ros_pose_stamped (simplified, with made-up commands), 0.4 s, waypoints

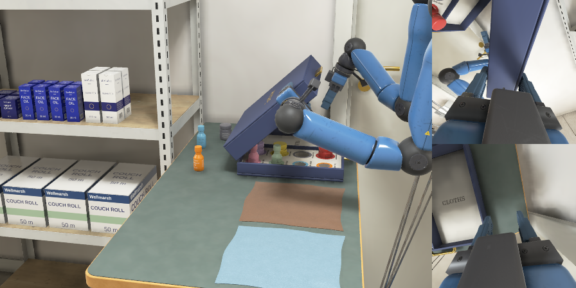R 367 -459 118, 40 -1 -91, -3 -100 0, 55. L 438 -13 255, 1 -100 -1, 66 0 75, 68. Base. Camera 310 1544 661, 22 -92 -33, -97 -22 -2
right_pose: {position: {x: 0.3674, y: -0.4594, z: 0.1184}, orientation: {x: 0.978, y: -0.015, z: 0.207, w: 0.001}}
right_gripper: {position: 0.0549}
left_pose: {position: {x: 0.4380, y: -0.0132, z: 0.2546}, orientation: {x: 0.663, y: 0.253, z: -0.248, w: 0.660}}
left_gripper: {position: 0.0677}
base: {forward: 0.0000, left: 0.0000, turn_left: 0.000}

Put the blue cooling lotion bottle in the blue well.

right_pose: {position: {x: 0.3675, y: -0.4594, z: 0.1184}, orientation: {x: 0.978, y: -0.015, z: 0.207, w: 0.001}}
left_pose: {position: {x: 0.4018, y: -0.0135, z: 0.2169}, orientation: {x: 0.685, y: 0.187, z: -0.185, w: 0.680}}
base: {forward: -0.0001, left: -0.0001, turn_left: 0.000}
